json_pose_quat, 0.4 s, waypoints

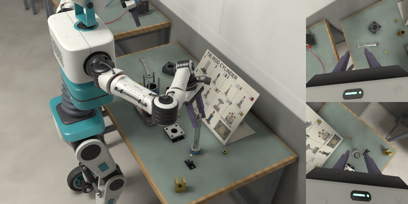R 407 -393 206, 17 -29 -94, -86 -51 0, 60. L 465 368 310, 33 10 -94, -17 -97 -16, 60. Base. Camera -292 -1310 1278, 35 68 -65, 89 -45 1
{"right": {"position": [0.407, -0.393, 0.206], "rotation": [0.085, 0.855, -0.490, 0.148], "gripper": 0.060}, "left": {"position": [0.465, 0.368, 0.310], "rotation": [0.068, -0.980, 0.097, -0.162], "gripper": 0.060}, "base": [0.000, 0.000, 0.000]}

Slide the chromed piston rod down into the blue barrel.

{"right": {"position": [0.407, -0.394, 0.202], "rotation": [0.085, 0.855, -0.490, 0.149], "gripper": 0.020}, "left": {"position": [0.464, 0.368, 0.310]}}
